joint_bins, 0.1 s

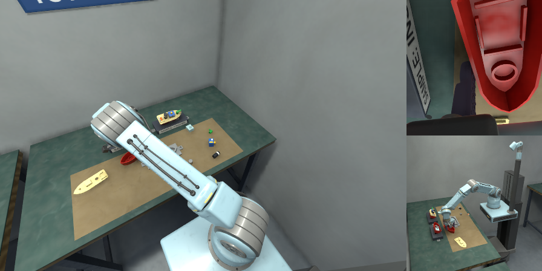R joints -31 60 -20 77 9 55 58, 645 207 27, 1 0 -100, -94 -35 -1, 72. Torso joints 528. Base. Camera 8 145 714, 58 -34 -74, -50 -86 0

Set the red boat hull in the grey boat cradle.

128 128 128 128 128 128 128 113 128 128 128 128
